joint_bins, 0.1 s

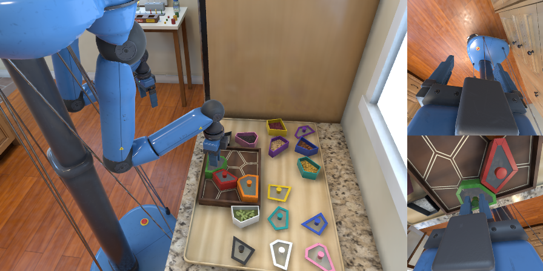R joints 16 -20 130 0 -109 41, 293 -276 80, 0 0 -100, -83 -55 0, 20. L joints 0 -20 131 0 -111 0, 300 216 87, 0 0 -100, 0 -100 0, 94. Torso joints 831. Base. Camera -165 -874 882, 42 61 -67, 79 -61 -5

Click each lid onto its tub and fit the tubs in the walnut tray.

128 129 132 128 123 128 90 128 128 128 128 128 128 255 128 128 128 128
